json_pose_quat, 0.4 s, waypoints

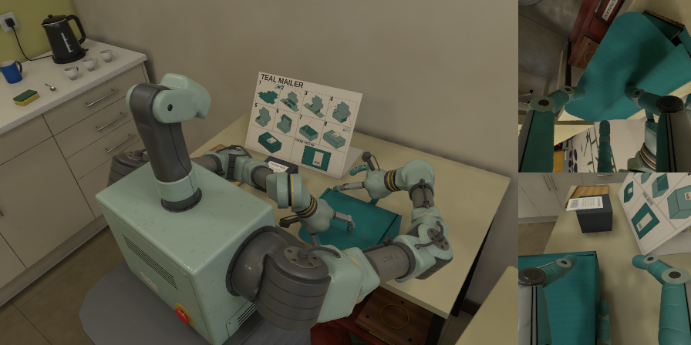R 600 29 93, -5 83 -56, 86 -25 -44, 93, tips 0 -53 147, 46 27 146, -50 27 146. L 411 -44 104, 45 -23 -86, 41 91 -3, 66, tips 0 41 147, 35 -21 147, -36 -21 147. Base. Camera -220 -469 951, 52 57 -63, 67 -73 -11
{"right": {"position": [0.600, 0.029, 0.093], "rotation": [0.418, -0.760, -0.449, -0.214], "gripper": 0.093, "thumb": [0.000, -0.053, 0.147], "index": [0.046, 0.027, 0.146], "middle": [-0.050, 0.027, 0.146]}, "left": {"position": [0.411, -0.044, 0.104], "rotation": [0.255, 0.201, 0.943, -0.069], "gripper": 0.066, "thumb": [0.000, 0.041, 0.147], "index": [0.035, -0.021, 0.147], "middle": [-0.036, -0.021, 0.147]}, "base": [0.000, 0.000, 0.000]}

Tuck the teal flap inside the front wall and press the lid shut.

{"right": {"position": [0.599, 0.029, 0.094], "rotation": [0.415, -0.758, -0.454, -0.215], "gripper": 0.091, "thumb": [0.000, -0.053, 0.146], "middle": [-0.046, 0.026, 0.146]}, "left": {"position": [0.426, -0.048, 0.112], "rotation": [0.231, 0.060, 0.966, -0.104], "gripper": 0.067, "thumb": [0.000, 0.041, 0.146], "middle": [-0.036, -0.021, 0.146]}}
